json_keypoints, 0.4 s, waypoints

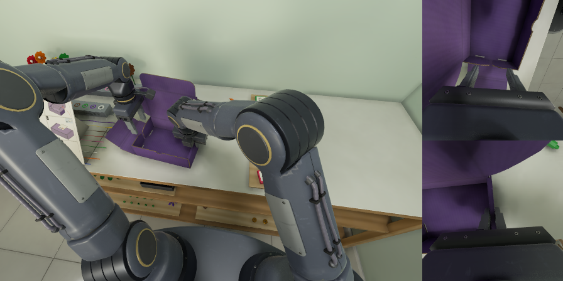R 453 147 814, 24 -3 -97, -11 -99 0, 11. L 467 363 869, -1 -2 -100, -100 2 1, 64. Base. Camera 45 14 1403, 59 10 -80, 17 -98 0
{"right": {"points": [424.0, 150.3, 930.6, 454.5, 161.9, 814.1, 451.2, 131.6, 814.2]}, "left": {"points": [468.7, 365.4, 988.9, 425.5, 363.8, 869.4, 509.4, 362.4, 868.5]}, "base": [0.0, 0.0, 0.000]}

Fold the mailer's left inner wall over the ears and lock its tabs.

{"right": {"points": [422.2, 127.7, 929.7, 452.7, 137.9, 813.2, 449.7, 110.1, 813.3]}, "left": {"points": [474.6, 390.8, 994.1, 440.5, 362.1, 877.8, 500.1, 390.7, 872.2]}, "base": [0.2, -0.4, 0.000]}
